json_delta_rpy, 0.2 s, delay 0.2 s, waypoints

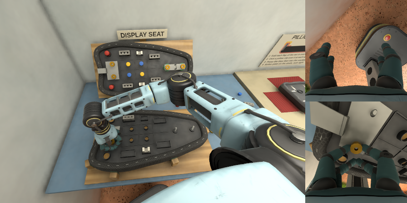R 397 22 887, -9 0 -100, 3 -100 0, 20, tips 18 -18 130, 19 19 130, -19 6 126, -19 -5 126. L 64 319 485, 0 0 -100, 48 -88 0, 112, tips 19 66 131, 19 -66 131, -19 -66 131, -19 66 131. Base. Head -29 50. Camera 120 -36 1452, 56 -31 -77, -48 -88 0

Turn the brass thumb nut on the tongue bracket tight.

{"right": {"position": {"x": 0.9, "y": 6.9, "z": 0.6}, "rotation": {"roll": -0.1, "pitch": 0.1, "yaw": -24.3}, "grip": 0.07, "thumb": {"thumb_x": 0.0, "thumb_y": 0.7, "thumb_z": 0.2}, "index": {"index_x": 0.0, "index_y": -0.7, "index_z": 0.1}, "middle": {"middle_x": 0.0, "middle_y": -0.7, "middle_z": 0.2}, "ring": {"ring_x": 0.0, "ring_y": 0.7, "ring_z": 0.2}}, "left": {"position": {"x": 0.0, "y": 0.2, "z": -0.1}, "rotation": {"roll": 0.1, "pitch": 0.0, "yaw": -0.8}}, "base": {"forward": 0.1, "left": 0.3, "turn_left": 0.0}, "head": {"pan": 0.2, "tilt": 0.0}}
